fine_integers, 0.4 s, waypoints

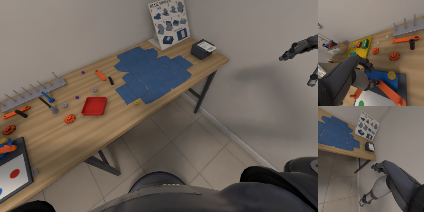R 378 -481 1127, 0 0 -100, 100 0 0, 96, tips 15 -12 123, 21 106 124, 4 106 125, -13 107 122, -28 104 102. L 355 659 902, 0 0 -100, -36 -93 0, 25, tips 15 -27 125, 24 -67 125, 7 -67 126, -10 -40 66, -21 -39 60. Base. Camera 119 -12 1395, 56 -8 -83, -14 -99 0
37791,-48053,112738,-22190,-22211,-43,9600,1493,-1205,12306,2111,10565,12424,395,10633,12532,-1255,10669,12163,-2815,10436,10223,35455,65892,90220,30839,-5810,38,2537,1463,-2705,12475,2377,-6738,12544,653,-6746,12555,-977,-4040,6610,-2108,-3882,5969,0,0,0

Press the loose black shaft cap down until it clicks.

37904,-47869,112828,-22196,-22213,-12,9600,1492,-1200,12307,2112,10562,12425,393,10631,12533,-1256,10666,12164,-2816,10434,10224,35475,65838,91308,30885,-5809,0,2791,1674,-2401,12548,2374,-6745,12542,656,-6739,12558,-984,-4025,6548,-2082,-3873,5967,5,1,0
